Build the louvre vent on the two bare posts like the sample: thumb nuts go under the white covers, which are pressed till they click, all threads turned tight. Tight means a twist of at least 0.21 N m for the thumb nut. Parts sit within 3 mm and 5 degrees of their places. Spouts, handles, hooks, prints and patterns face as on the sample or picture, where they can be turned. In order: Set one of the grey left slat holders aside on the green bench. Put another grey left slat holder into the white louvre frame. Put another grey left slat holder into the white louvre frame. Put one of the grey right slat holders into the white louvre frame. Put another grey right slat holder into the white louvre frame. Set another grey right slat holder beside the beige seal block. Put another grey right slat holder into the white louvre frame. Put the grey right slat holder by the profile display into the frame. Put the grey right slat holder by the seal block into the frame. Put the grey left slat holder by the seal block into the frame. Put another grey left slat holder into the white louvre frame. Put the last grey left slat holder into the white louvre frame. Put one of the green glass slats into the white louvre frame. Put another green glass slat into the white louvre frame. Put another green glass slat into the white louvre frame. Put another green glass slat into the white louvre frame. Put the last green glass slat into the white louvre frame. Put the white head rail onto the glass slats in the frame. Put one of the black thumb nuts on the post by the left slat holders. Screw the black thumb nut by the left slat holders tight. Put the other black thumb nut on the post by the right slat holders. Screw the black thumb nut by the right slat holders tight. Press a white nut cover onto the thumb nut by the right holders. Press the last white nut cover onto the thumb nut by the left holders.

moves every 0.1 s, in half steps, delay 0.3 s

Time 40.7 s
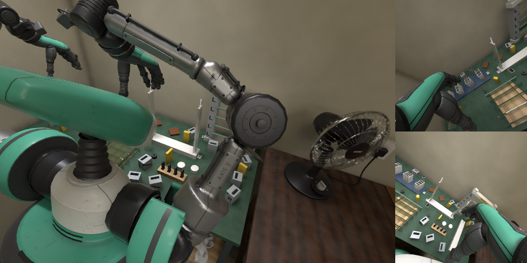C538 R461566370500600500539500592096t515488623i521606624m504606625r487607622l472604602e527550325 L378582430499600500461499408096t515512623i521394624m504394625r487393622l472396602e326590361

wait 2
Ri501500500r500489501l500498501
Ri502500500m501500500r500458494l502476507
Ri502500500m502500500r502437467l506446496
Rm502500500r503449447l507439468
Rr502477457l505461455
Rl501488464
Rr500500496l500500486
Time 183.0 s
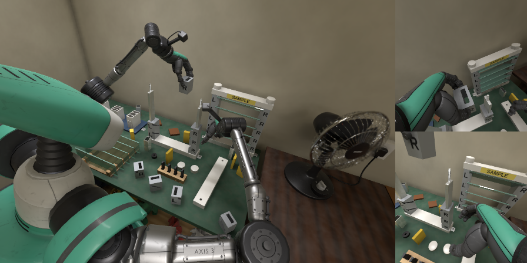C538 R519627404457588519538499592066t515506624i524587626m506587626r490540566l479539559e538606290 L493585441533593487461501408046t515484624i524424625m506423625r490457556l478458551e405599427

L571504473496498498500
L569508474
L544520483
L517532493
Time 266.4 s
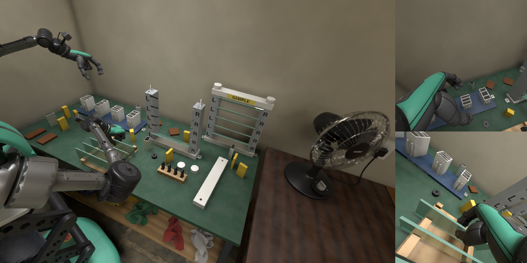C538 R410669430500600500541500591000t515540624i524555625m507555625r490540562l479539556e452623338 L378605480541590485466500406065t515494624i524414625m506413625r490459566l478461559e273587433

R517414499507500497500r500501497l500501498
R538432496514500493500
R560460492525500488500
R577486489532500485500m499493496r500501499l500501499e543492428
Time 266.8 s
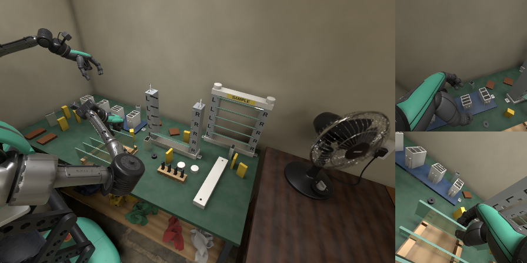C538 R411652430500600501541499591000t515540624i524555625m507555625r490541559l479540553e455617341 L378605480541590485466500406065t515494624i524414625m506413625r490459566l478461559e273588433

R581496486533500486500
R581496486533500486500
R580496488533502483500r500501499
R581496489533502483500
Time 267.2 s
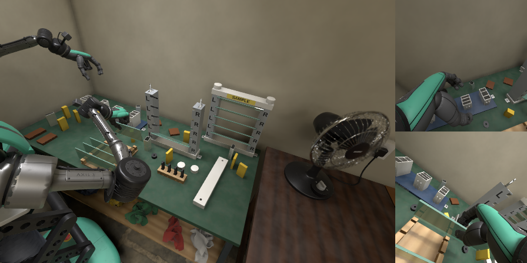C538 R423643429508598517540481590000t515540624i524555625m507555625r490541557l478541552e462614332 L378605480541590485466500406065t515494624i524414625m506413625r490459566l478461559e273588433

R581496489534500484500
R581498489534500484500e509494429
R581498489533500483500
R580498488533500483500
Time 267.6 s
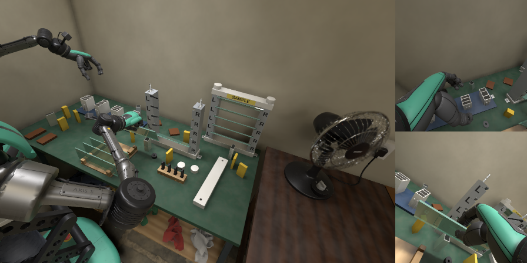C538 R441642428520589540537455581000t515540624i524555625m506555624r490542556l478541551e467614314 L378605480541590485466500406065t515494624i524414625m506413625r490459566l478461559e273588433

R581498489533500483500
R574498489532500485500
R560498492526500486500
R542500494518500490500e495506489
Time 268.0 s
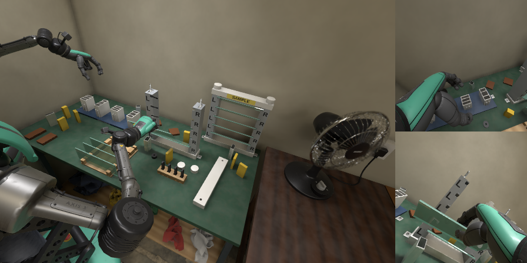C538 R459641427529574560530433568000t515540624i524555625m506555624r490543556l478541551e468613300 L378605480541590485466500406065t515494624i524414625m506413625r490459566l478461559e273587433

R520498499
hold
hold
hold
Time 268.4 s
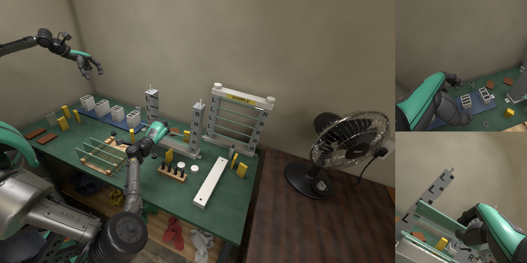C538 R473640425535559573523419554000t515540624i524555625m506556624r490543556l478541551e466616294 L378605480541590485466500406065t515494624i524414625m506413625r490459566l478461559e273588433

hold
R503500507502502501500
R508502513504502505500
R510502514503500507500
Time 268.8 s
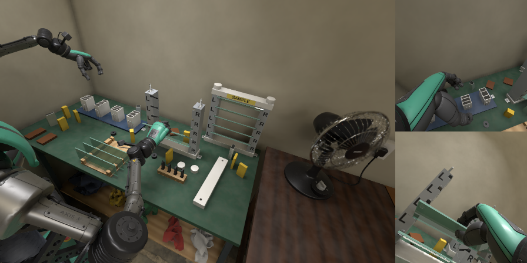C538 R474640425536558573523418553000t515540624i524555625m506556624r490543556l478541551e466616294 L378605480541590485466500406065t515494624i524414625m506413625r490459566l478461559e273588433

R508504513503500507500
R506504513
R504506512
R503504509
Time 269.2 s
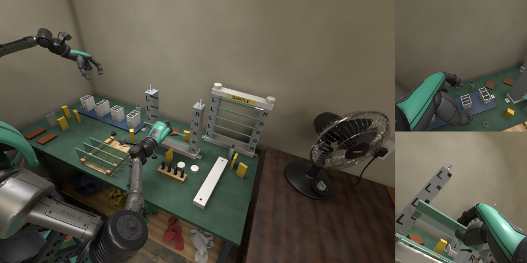C538 R475641428534558574526418552000t515540624i524555625m506556624r490543556l478541551e465617296 L378605480541590485466500406065t515494624i524414625m506413625r490459566l478461559e273588433

R499504509
R499506509
R502508508
R504510508500498500500t502515494i497491496
